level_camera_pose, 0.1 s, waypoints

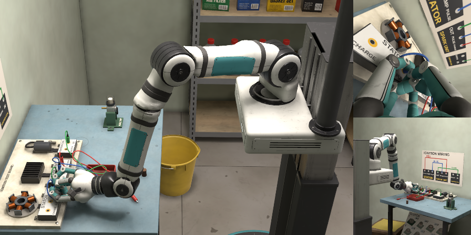R -380 1084 1167, -96 24 17, 14 -12 98, 9, tips 0 -5 137, -16 5 114, 6 14 134, -7 15 136, 21 8 90. Base. Camera 1145, 1 57 82, 100 -1 0
R405771542404524517514488598009t500500500i500500500m500500500r500500500l500500500 B500500500

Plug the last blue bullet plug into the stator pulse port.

R405771542404524517514488598000t500517483i494502489m496488492r505487490l500499505
